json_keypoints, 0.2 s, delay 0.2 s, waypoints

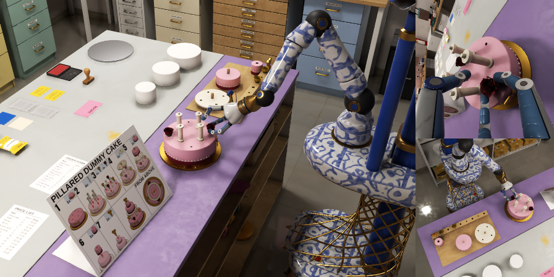R 559 267 126, 76 25 -60, -57 -18 -80, 44, tips 0 -37 147, 23 13 147, -23 13 147. Base. Camera -163 1659 1245, 37 -71 -60, -88 -47 0
{"arm": {"points": [468.1, 236.9, 197.8, 577.5, 273.1, 151.5, 541.1, 261.3, 100.3], "thumb": [0.0, -37.1, 146.5], "index": [22.9, 13.4, 147.5], "middle": [-22.8, 13.0, 147.3]}, "base": [0.0, 0.0, 0.000]}

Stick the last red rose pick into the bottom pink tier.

{"arm": {"points": [467.3, 236.5, 189.5, 572.3, 271.3, 137.0, 544.8, 262.4, 98.3], "index": [10.8, 12.1, 143.6], "middle": [-10.7, 11.3, 143.4]}, "base": [-0.2, 0.5, 0.000]}
